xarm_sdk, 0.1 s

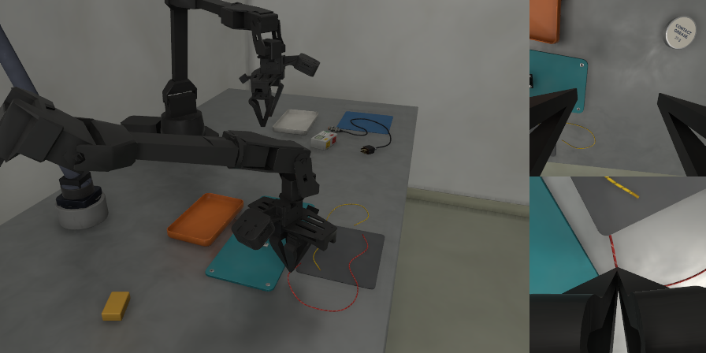R 466 -135 885, 1 -1 -100, 85 -53 1, 0. L 370 208 1029, 2 2 -100, 6 100 2, 66. Camera 520 -700 1343, -15 88 -45, 99 17 0
right.set_servo_cartesian([466.4, -135.1, 885.4, 179.2, 0.0, 57.9])
right.set_gripper_position(0)
left.set_servo_cartesian([369.7, 208.5, 1029.4, 178.7, 1.1, 176.8])
left.set_gripper_position(850)

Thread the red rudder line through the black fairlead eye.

right.set_servo_cartesian([447.6, -110.3, 900.7, 179.0, 0.1, 62.4])
